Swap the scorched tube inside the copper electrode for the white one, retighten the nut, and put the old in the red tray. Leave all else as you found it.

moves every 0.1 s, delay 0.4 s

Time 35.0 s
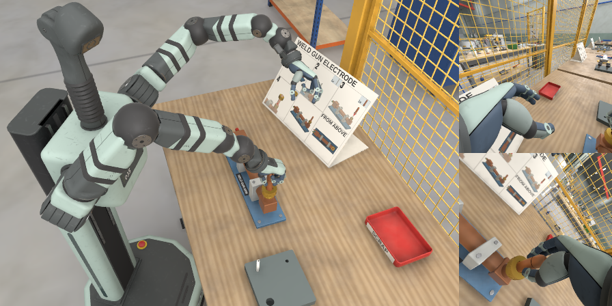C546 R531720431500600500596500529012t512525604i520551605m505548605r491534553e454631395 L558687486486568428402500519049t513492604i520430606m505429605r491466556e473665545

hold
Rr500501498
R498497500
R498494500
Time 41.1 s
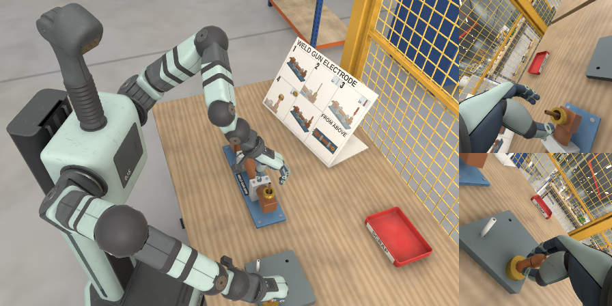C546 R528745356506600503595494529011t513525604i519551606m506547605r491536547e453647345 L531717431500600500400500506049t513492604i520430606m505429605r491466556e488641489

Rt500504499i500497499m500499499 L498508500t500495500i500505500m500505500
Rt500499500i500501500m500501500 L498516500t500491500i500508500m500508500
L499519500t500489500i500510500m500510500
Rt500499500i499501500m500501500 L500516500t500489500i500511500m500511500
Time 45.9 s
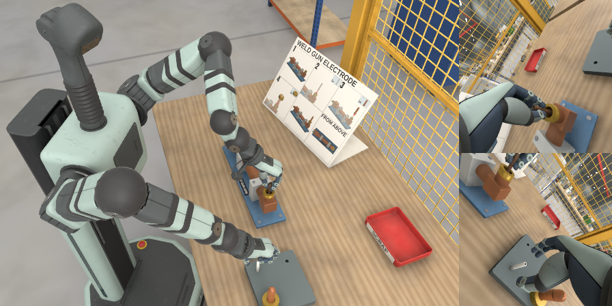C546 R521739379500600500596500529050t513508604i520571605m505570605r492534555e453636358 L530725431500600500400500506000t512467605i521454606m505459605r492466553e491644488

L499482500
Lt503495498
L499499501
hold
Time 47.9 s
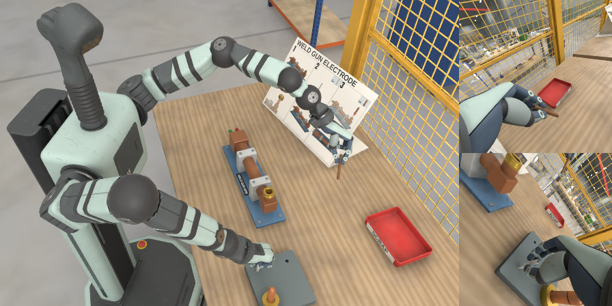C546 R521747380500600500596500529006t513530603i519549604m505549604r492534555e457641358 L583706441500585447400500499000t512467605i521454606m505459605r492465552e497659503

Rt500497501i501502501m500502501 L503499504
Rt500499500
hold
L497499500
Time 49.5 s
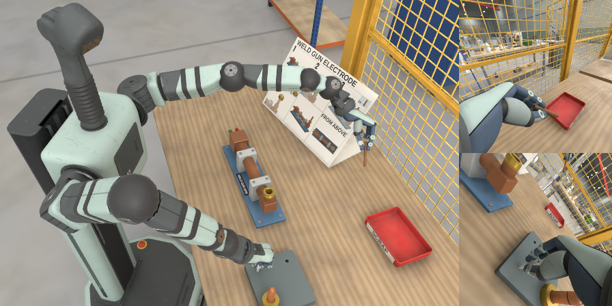C546 R521747380500600500596500529002t513531605i520545605m505546605r492534556e457641358 L601706452502571430400500497000t512467605i521454606m505459605r492465552e502674495

R499487500
R499485500
R498482500
R499478500
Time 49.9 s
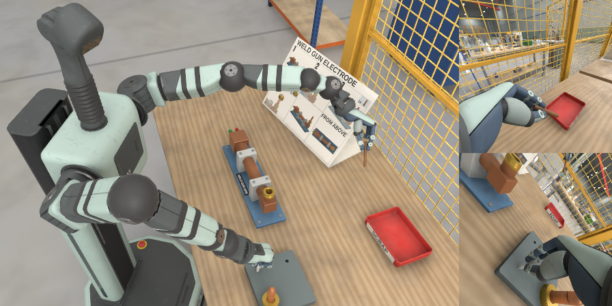C546 R521746380500600500596500529001t513532604i520545606m505546605r492534554e457641358 L601707452502571430400500497000t512467605i521454606m505459605r492465552e502674495

R499480500
hold
hold
hold
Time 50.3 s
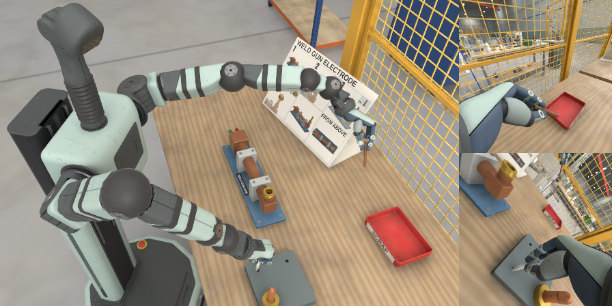C546 R521741380500600500596500529000t513532604i520544605m505545606r492534552e454637358 L601706452502571430400500497000t512467605i521454606m505459605r492465552e502674495

hold
R501485509
R503470520
R504461530500501499500
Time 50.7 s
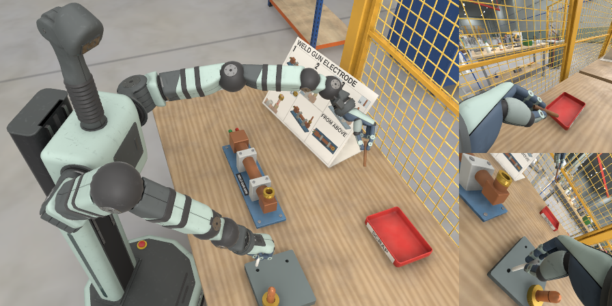C546 R521736380500600500596500529000t513532604i520544605m505545606r492534552e451634359 L601706452502571430400500497000t512467605i521454606m505459605r492465552e502674495

R505461536
R508465542500500498500
R509471545
R510480549500500499500
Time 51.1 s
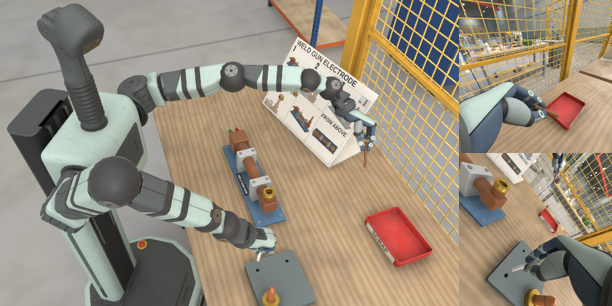C546 R522730384500600500596500530000t513532604i520544605m505545606r492534552e449631362 L601707452502571430400500497000t512467605i521454606m505459605r492465552e502674495

R510487552500500498500
R509495550
R508500546500500498500 L497499500
R506503539501500498500t501504499m500497498
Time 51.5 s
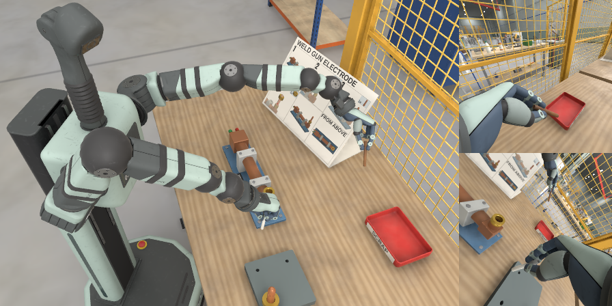C546 R525715401502600500596498529000t513532604i520544605m505545606r492534552e445625374 L601706453502571430400500497000t512467605i521454606m505459605r492465552e502674495

R505503530
R502501516
R500499505500500499500
hold
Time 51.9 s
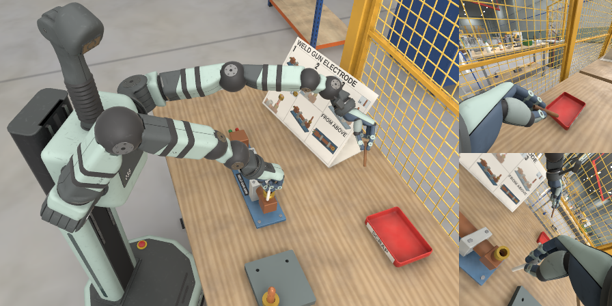C546 R529712423504600500596496529000t513532604i520544605m505545606r492534552e449626388 L601707453502571430400500497000t512467605i521454606m505459605r492465552e502674495

hold
hold
hold
hold
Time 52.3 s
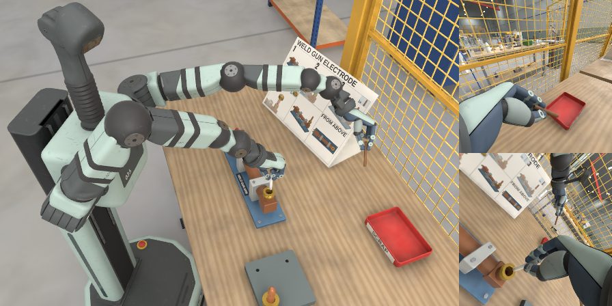C546 R531713431505600501596495529000t513531604i520544605m506545605r492534552e451628394 L601707453502571430400500497000t512467605i521454606m505459605r492465552e502674494

R498500498
hold
hold
hold
R498508500502500502500
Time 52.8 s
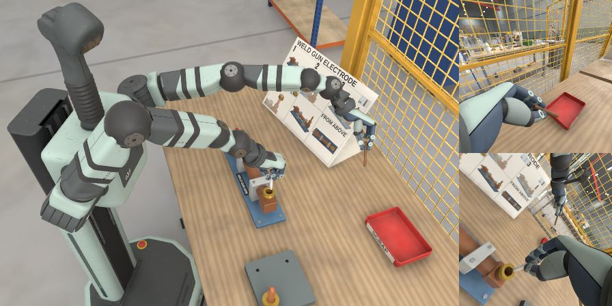C546 R531713431505600501596495529000t513531604i520544605m506545605r492534552e451628394 L601707453502571430400500497000t512467605i521454606m505459605r492465552e502674495

R497516500504500504500
R498517499
R498512499
R498509500
R498507500
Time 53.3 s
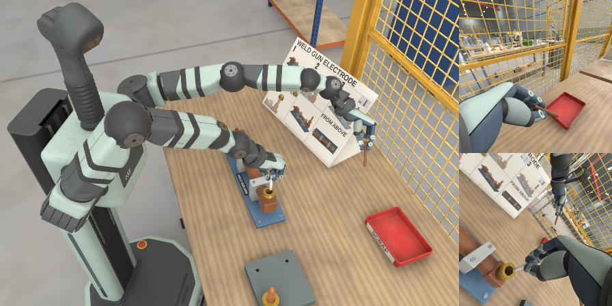C546 R531714431504600502596495529000t513531604i520544605m506545605r492534552e451629393 L601706453502571430400500497000t512467605i521454606m505459605r492465552e502674495

R498507499
R498508499
R499508499
R499507499
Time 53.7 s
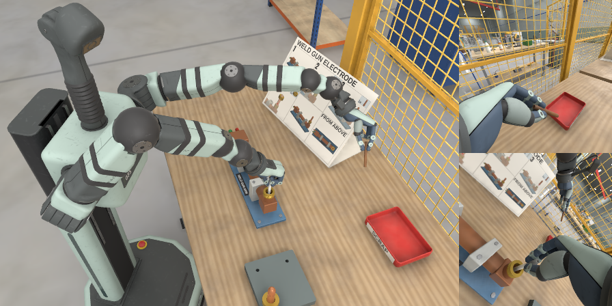C546 R531721431502600504596497529000t513531604i520544605m506545605r492534552e455631392 L601707452502571430400500497000t512467605i521454606m505459605r492465552e502674495

hold
R498501499
hold
hold
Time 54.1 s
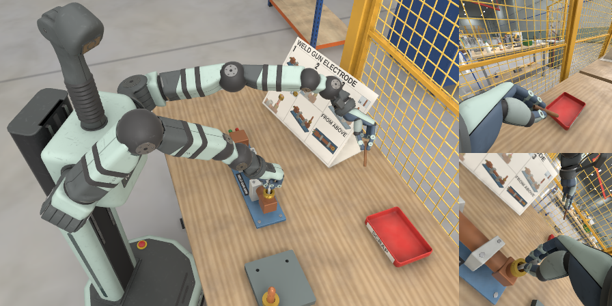C546 R530724431502600504596497529000t513531604i520544605m506545605r492534552e456633393 L601707453502571430400500497000t512467605i521454606m505459605r492465552e502674495

Rt499503500i500499500m500498500
Rt500501500m500499500
Rt500500499i500500499m500500499
Rt500499499i500501499m500501499
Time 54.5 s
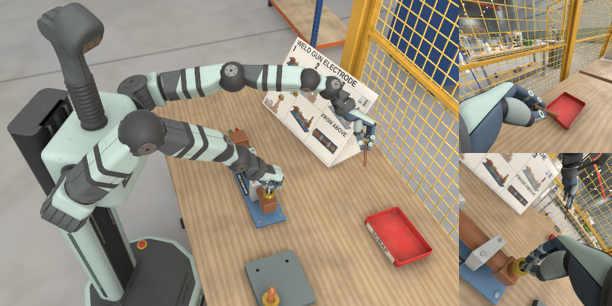C546 R530725431502600504596497529000t513531604i520544605m506545605r492534552e457633393 L601707453502571430400500497000t512467605i521454606m505459605r492465552e502674495

Ri500502500
Rt500499500m500502500
Rt500497500i500503500m500504500
Rt500494500i500508500m500508500r500500501
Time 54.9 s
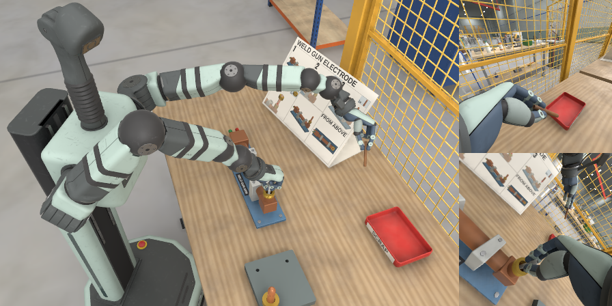C546 R530725431502600504596497529001t513531605i520544605m506545605r492534552e457633393 L601707453502571430400500497000t512467605i521454606m505459605r492465552e502674495

Rt500491500i500511500m500510500r500500502
Rt500489500i500512500m500511500
Rt500488500i500512500m500511501r500500502
Rt500488500i500511500m500511501
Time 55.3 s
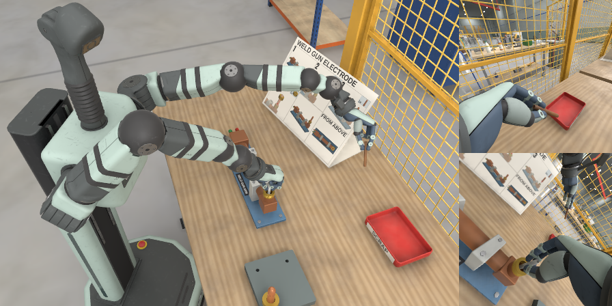C546 R530725431502600504596497529005t513529604i520546605m506548605r492534552e457633393 L601707453502571430400500497000t512467605i521454606m505459605r492465552e502674495

Rt500489500i500510500m500510500
Rt500494500
hold
hold
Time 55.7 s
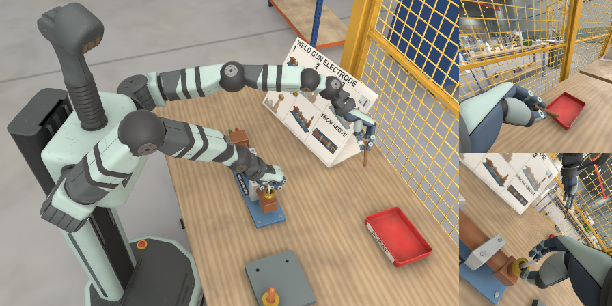C546 R530725431502600504596497529030t513518604i520560605m506560605r492534554e457633393 L601707453502571430400500497000t512467605i521454606m505459605r492465552e502674495

R499496499
R499482497
R498468491
R497471473500500501500
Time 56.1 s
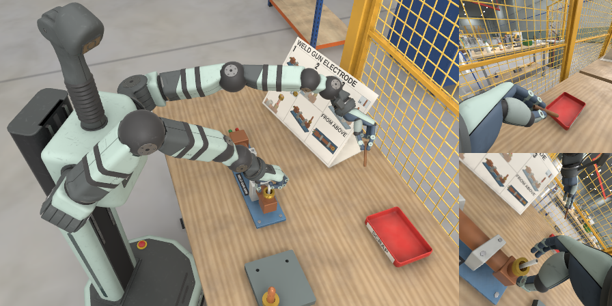C546 R530725431502600504596497529049t513508604i520570605m506570605r492534555e457633393 L601707453502571430400500497000t512467605i521454606m505459605r492465552e502674495

R496483455
R496494444499500501500
R497499441
R496502442
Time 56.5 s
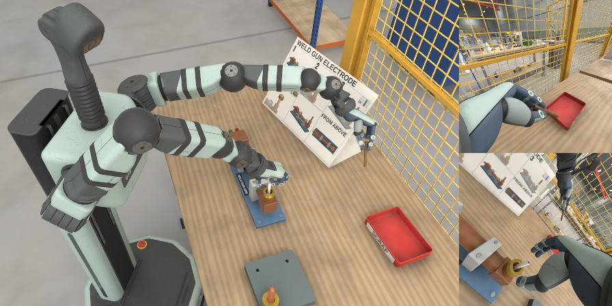C546 R531719430502600504596497529050t513508604i520570605m506570605r492534555e453630391 L601707453502571430400500497000t512467605i521454606m505459605r492465552e502674495

R496504443
R496507443499500501500
R496509443
R497513444499500500500
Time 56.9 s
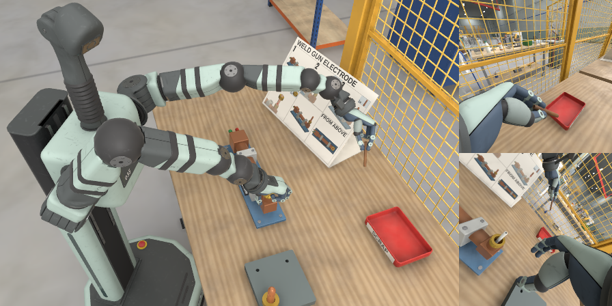C546 R530715408501600503596498529050t513508604i520570605m506570605r492534555e449627378 L601707452502571430400500497000t512467605i521454606m505459605r492465552e502674494

R497516445499500500500e500515468
R497518449
R497519455499500500500
R497523469
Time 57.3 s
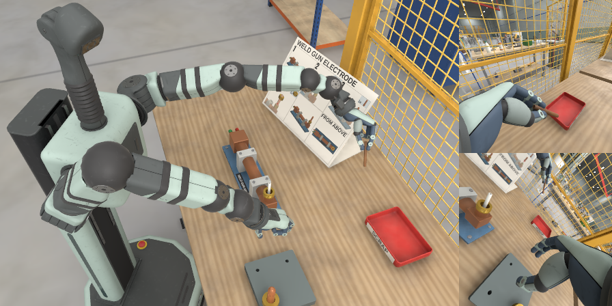C546 R529717384500600502596499529050t513508604i520570605m506570605r492534555e446629364 L601706453502571430400500497000t512467605i521454606m505459605r492465552e502674495

R498524482499500500500
R499516493
hold
hold
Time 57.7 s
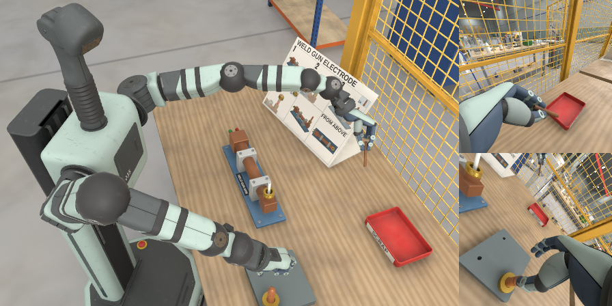C546 R528725362500600501596500529050t513508604i520570605m506570605r492534555e446635352 L601707452502571430400500497000t512467605i521454606m505459605r492465552e502674495

hold
hold
hold
R499499501
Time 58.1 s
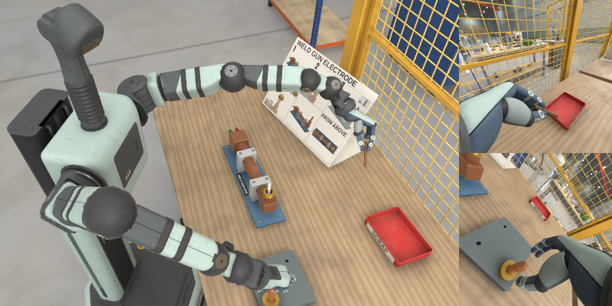C546 R528732357500600500596500529050t513508604i520570605m506570605r492534555e449639349 L601707452502571430400500497000t512467605i521454606m505459605r492465552e502674495

R499499502
hold
hold
hold
R499508499t500505500i500496500m499497500
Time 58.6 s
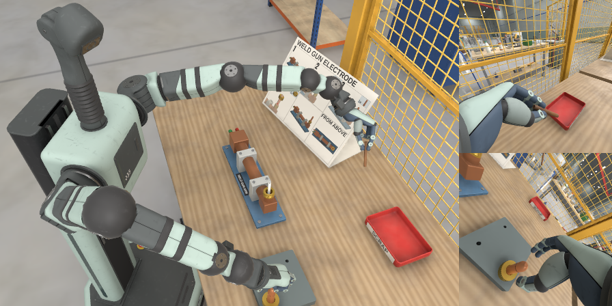C546 R528732357500600500596500529050t513508604i520570605m506570605r492534555e449639349 L601706452502571430400500497000t512467605i521454606m505459605r492465552e502674495

R500517499t500506500i500495500m499495500
R500523499t500506500i500495500
R500522500t500505500i500495500m500495500
R499519500t500504500i500495500m500496500
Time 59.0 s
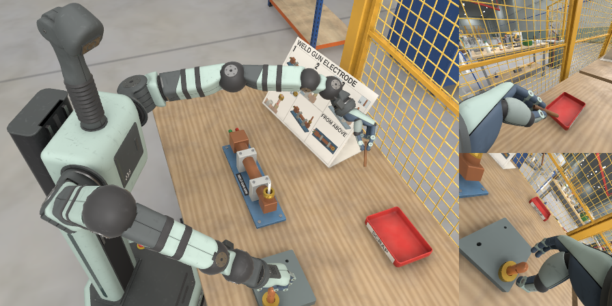C546 R528732358500600500596500529049t513508604i520570605m506570605r492534555e449638349 L601706452502571430400500497000t512467605i521454606m505459605r492465552e502674495

R499515500t500504500i500495500m500496500
R499508500t500504500i500495500m500496500
R499502500500499500500i500495500m500496500
Rt500504500i500495500m500496500
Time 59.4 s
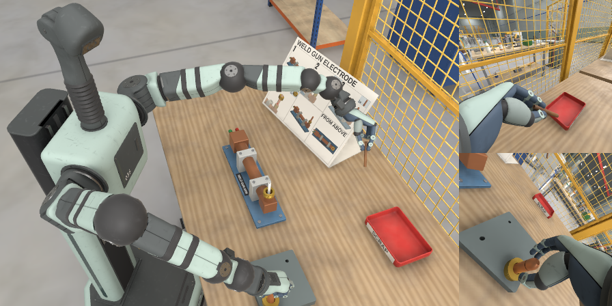C546 R528742357500600500596500529036t513515604i520563605m505564605r492534555e452643348 L601707452502571430400500497000t512467605i521454606m505459605r492465552e502674495

Rt499504500i500495500m500496500
Rt499504500i500495500m500496500
Rt500504500i500495500m500496500
Rt500504500i499495500m500496500
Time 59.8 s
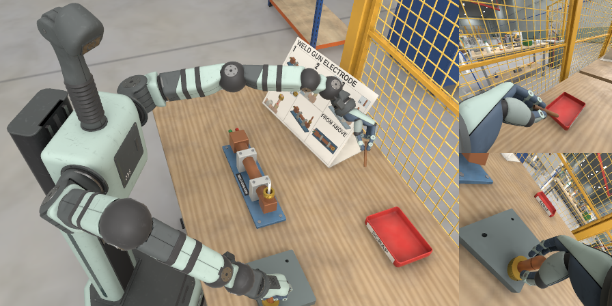C546 R528745357500600500596500529027t513519604i520557605m505559605r492534555e454646348 L601706452502571430400500497000t512467605i521454606m505459605r492465552e502674495

Rt500499500i499494500m500496500
Ri499500500m500496501
Ri500500499m500496500
Rm500495500
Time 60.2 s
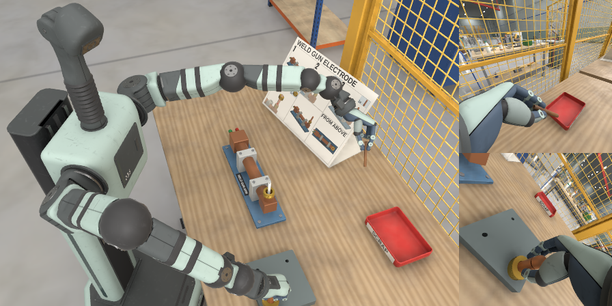C546 R528745357500600500596500530018t512523605i521551606m505554605r492534555e454646348 L601706452502571430400500497000t512467605i521454606m505459605r492465552e502674495

Rm500494500
Rt501505499i500497499m500498499
R498496500t501510498i499495499m500498498r500500498
R498493500
